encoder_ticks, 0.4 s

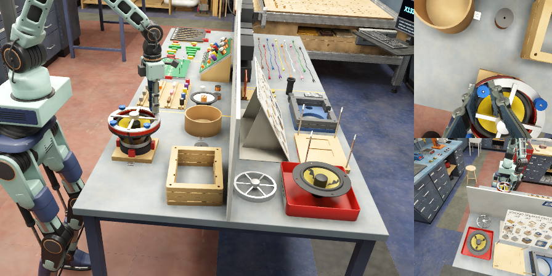R joints 19 26 34 114 -21 46 -4, 458 67 171, 0 -1 -100, 52 -86 1, 23. Torso joints 436. Base. Camera 757 -1195 831, -6 85 -53, 99 10 4
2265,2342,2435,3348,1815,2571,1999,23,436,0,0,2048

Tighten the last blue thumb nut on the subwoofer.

2145,2315,2290,3345,1911,2553,2514,19,436,0,0,2048
